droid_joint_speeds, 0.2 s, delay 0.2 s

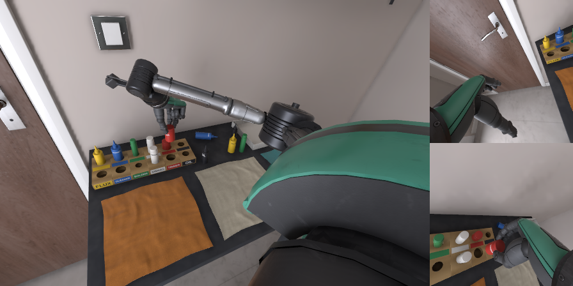R joints 60 57 -49 102 35 -110 91, 522 -385 160, -4 -3 -100, 39 -92 1, 23, tips 16 27 124, 24 65 125, 6 65 125, -10 43 56, -22 42 51. L joints 73 39 -65 124 43 -98 71, 461 64 192, 0 0 -100, -100 0 0, 96, tips 15 12 123, 21 -106 124, 4 -106 125, -13 -107 122, -28 -104 102. Torso joints 260. Base. Head -50 35. Camera 104 -67 524, 45 -63 -63, -76 -64 8

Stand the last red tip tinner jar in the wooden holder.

[-0.21, -0.05, -0.07, -0.11, -0.13, 0.23, 0.11, 0.92, 0.000, 0.000, 0.000, 0.000, 0.000, 0.000, 0.000, 0.000, 0.000, 0.000, 0.000, 0.000, 0.000, 0.000, 0.000, 0.00, 0.01, 0.00, -0.01, 0.00, 0.01, -0.01, 0.00, 0.000, 0.000, 0.000, 0.000, 0.000, 0.000, 0.000, 0.000, 0.000, 0.000, 0.000, 0.000, 0.000, 0.000, 0.000, 0.000, 0.000, 0.000, 0.00, 0.00, 0.00]
